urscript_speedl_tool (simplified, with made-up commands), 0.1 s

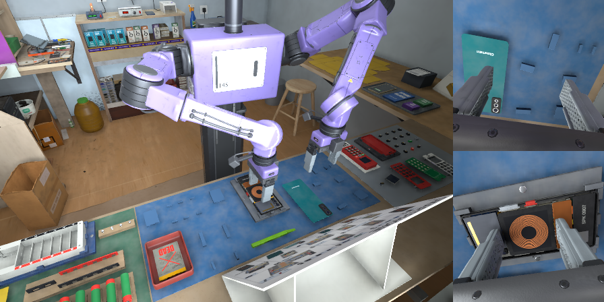R 105 584 537, 0 100 0, -40 0 92, 69. L 302 528 598, 0 100 0, 92 0 40, 88. Base. Camera 618, 0 62 78, 100 0 0

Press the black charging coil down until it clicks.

right: speedl(in_tool([0.000, 0.000, 0.000, 0.00, 0.00, 0.00]), a=5)
right: rq_move(136)
left: speedl(in_tool([0.000, 0.000, 0.000, 0.00, 0.00, 0.00]), a=5)
left: rq_move(16)
set_base([0.000, 0.000, 0.00])
